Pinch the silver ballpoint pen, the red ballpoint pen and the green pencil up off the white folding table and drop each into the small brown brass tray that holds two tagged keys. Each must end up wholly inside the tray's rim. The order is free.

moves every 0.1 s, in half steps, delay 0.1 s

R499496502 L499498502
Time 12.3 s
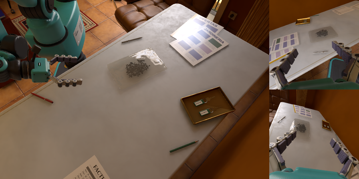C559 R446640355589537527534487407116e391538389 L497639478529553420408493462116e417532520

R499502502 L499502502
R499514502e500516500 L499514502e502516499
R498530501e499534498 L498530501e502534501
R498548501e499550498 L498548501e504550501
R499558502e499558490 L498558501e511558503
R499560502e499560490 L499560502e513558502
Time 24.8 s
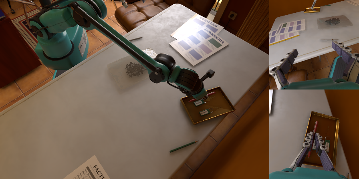C559 R581684351555581520534500406008e459599389 L502664496542553426416493446116e416557523

hold
R498502501499502498500
R498506501499504498510
hold
R499500502500504500500
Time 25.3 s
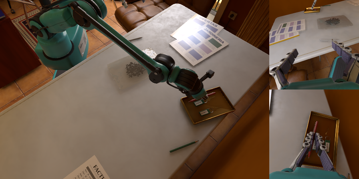C559 R581686351556581519532500405008e459599389 L502664496542553426416493446116e416557523

hold
hold
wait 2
R498496501
R493488506
R486474515
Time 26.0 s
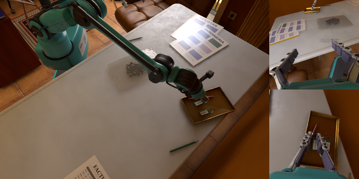C559 R581686351556581518531500405018e459599389 L502664496542553426416493446116e416557523

R470460532500502500516
R450450555500504500500
R433450575500506500500
R420456587501506502500
R413464593499506502500
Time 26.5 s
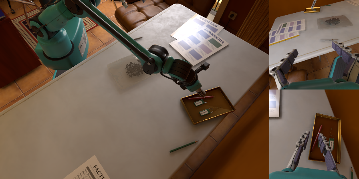C559 R573678360557581516528500404034e451583397 L502664496542553426416493446116e416557523

R409472599
R407478599501504502500
R407482601501504502500
R407486601
R407490601501502504500
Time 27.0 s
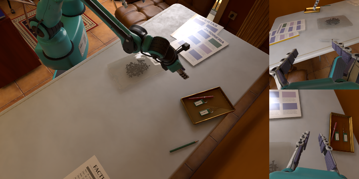C559 R555674381557581514525499403034e436568409 L502664496542553426416493446116e416557523

R407492601
R407496601
R407498601
R409500601499498502500
R409502601499498504500
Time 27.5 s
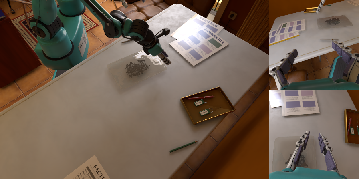C559 R536673402556582514524500403034e421560419 L502664496542553426416493446116e416557523

R409504601
R409506601501496504500
R409508601501492502500
R410510602501490502500
R410512602501490502500
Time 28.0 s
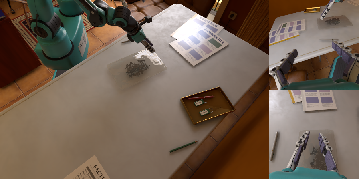C559 R520674421554583514525499403034e410557425 L502664496542553426416493446116e416557523

R412516604501490502500
R414520603501488502500
R421524597501486502500
R430528588503486503500
R445528573503486503500
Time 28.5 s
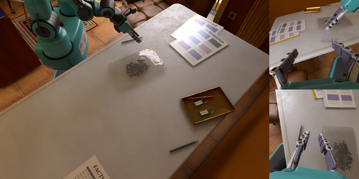C559 R500679445553583518533499406034e400555428 L502664496542553426416493446116e416557523

R463528557
R478522538501492502500
hold
hold
R496498501
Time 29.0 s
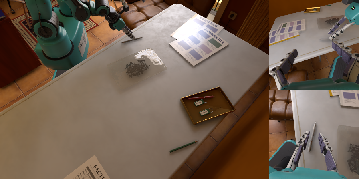C559 R494684454551584521539500408034e405556430 L502664496542553426416493446116e416557523

hold
hold
R503508503500502500500
R509518508
R514526511500504500500
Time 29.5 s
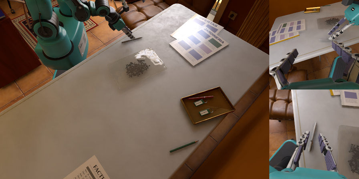C559 R495685455550584521538500408034e408556430 L502664496542553426416493446116e416557523

R516530512500504500500
R513528509
R510524505
R507516502
R502510501
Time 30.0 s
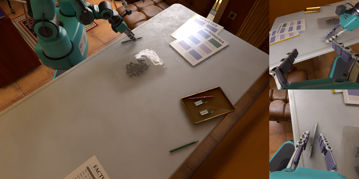C559 R498691457551584520537500407034e419559433 L502664496542553426416493446116e416557523

hold
R498502501500500500490
R500502500501500502490
R500502500501500502490
R500502500500500500470
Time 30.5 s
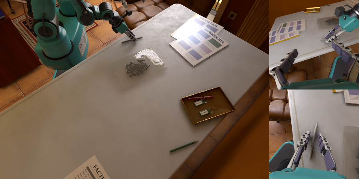C559 R498692457551584520537500407025e420559434 L502664496542553426416493446116e416557523

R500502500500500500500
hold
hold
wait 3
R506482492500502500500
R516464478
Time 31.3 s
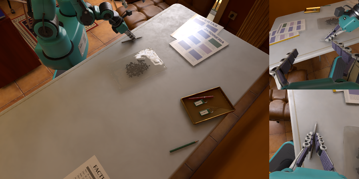C559 R498692457551584520537500407008e420559434 L502664496542553426416493446116e416557523

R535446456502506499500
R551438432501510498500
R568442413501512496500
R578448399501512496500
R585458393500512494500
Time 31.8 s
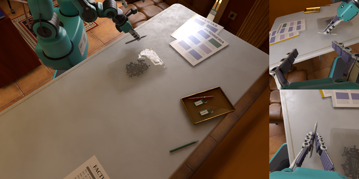C559 R507682445552584518532501405010e410556428 L502664496542553426416493446116e416557523

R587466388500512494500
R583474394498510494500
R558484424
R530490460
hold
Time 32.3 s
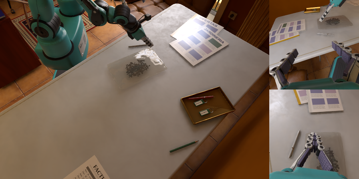C559 R523676425555582515526501403000e415558425 L502664496542553426416493446116e416557523

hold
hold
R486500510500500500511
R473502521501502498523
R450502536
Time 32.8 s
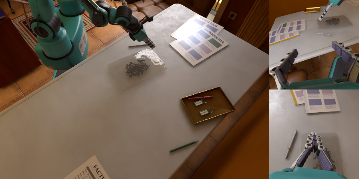C559 R523676425555582515526500403000e414557425 L502664496542553426416493446116e416557523

R432504546501504496534
R420508553
R417512556501504496500
R432520558
R454526554501500498500
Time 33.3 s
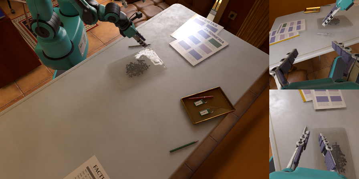C559 R509679435558580513523500403034e406556428 L502664496542553426416493446116e416557523

R482528543
R500526529502500499500
R507516517
hold
R501500502
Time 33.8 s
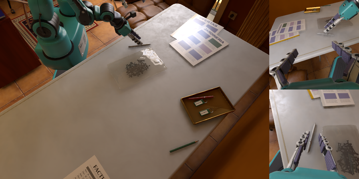C559 R506684443559580514523500403034e413557429 L502664496542553426416493446116e416557523

hold
R499498498
hold
R502506501498498501500
R509522508499496502500
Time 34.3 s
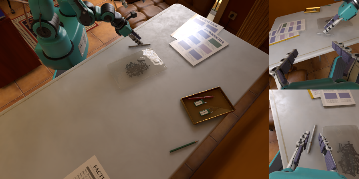C559 R506684443559580514523500403034e413557429 L502664496542553426416493446116e416557523

R514536511499494502500
R517540509
R512532507499496502500
R507520502
hold
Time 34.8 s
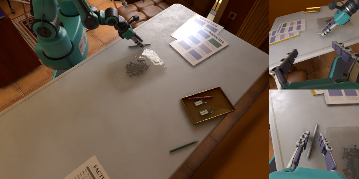C559 R509692444557581515526500403034e426561431 L502664496542553426416493446116e416557523

R500502500
R500502500500500500490
R500502500500500500490
R499502498500500500490
hold
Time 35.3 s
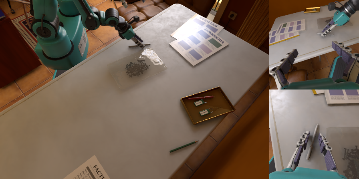C559 R509692444557581515526500403025e426561430 L502664496542553426416493446116e416557523

R499502498498502501490
R499502498499502502490
R499502498499500502490
R501502498500500500485
hold
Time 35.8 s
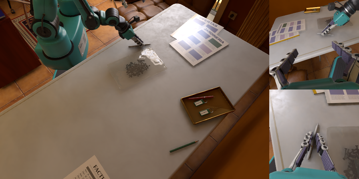C559 R509692445556581515526500403009e426561431 L502664496542553426416493446116e416557523

R499500498
hold
hold
R505482490
R515464479
R532444459499504498500
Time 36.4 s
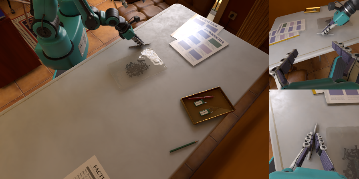C559 R510690443556581515526500403008e424560430 L502664496542553426416493446116e416557523

R546436438
R562440416501506496500
R573448403501506496500
R579458395501506496500
R583466394501506496500
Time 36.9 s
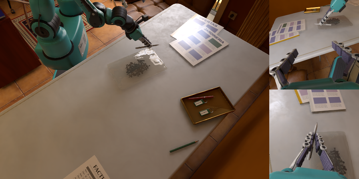C559 R523679427558580514523500403008e417558425 L502664496542553426416493446116e416557523

R584472391500506494500
R584478391
R583484389
R584488391499500496500
R584492391501500496500
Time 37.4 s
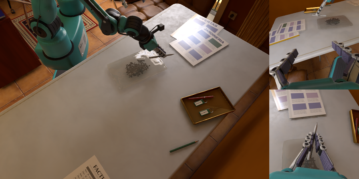C559 R539675406560579513520500402008e425561419 L502664496542553426416493446116e416557523

R584494391500498494500
R582496392
R582498390499498496500
R582502392499496496500
R582506392501496496500
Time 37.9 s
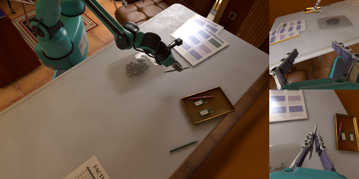C559 R558675381562577514523500403008e440571407 L502664496542553426416493446116e416557523

R582508392501494496500
R582510392500494494500
R583514394500494494500
R581520396500494494500
R574524407501494496500
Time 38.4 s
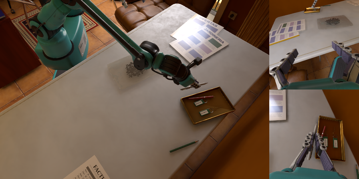C559 R576678358563576518527500404008e452587394 L502664496542553426416493446116e416557523

R563526418499494496500
R546524438499494496500
R533522457
R518514478
hold
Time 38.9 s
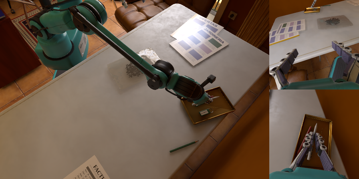C559 R586684345563575521531500405008e460604385 L502664496542553426416493446116e416557523

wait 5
R499494502
hold
hold
R499504502
R499512504502500499510
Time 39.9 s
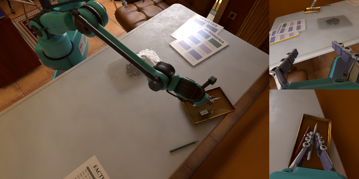C559 R586684344564574520531500405008e460604385 L502664496542553426416493446116e416557523

hold
R499506502
hold
hold
hold
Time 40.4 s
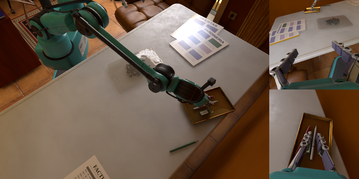C559 R586687345564574521531501405018e461605385 L502664496542553426416493446116e416557523

hold
R492476494
R483456484499498498516
R465440460501496496500
R445436437501494496500
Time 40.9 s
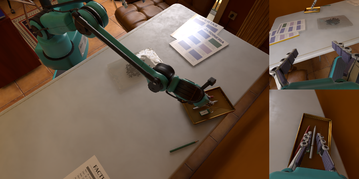C559 R585683343564574521531500405018e459602384 L502664496542553426416493446116e416557523

R428442415502494493500
R418454402502494493500
R412468395503494491500
R409482394503494491500
R409494392503494491500
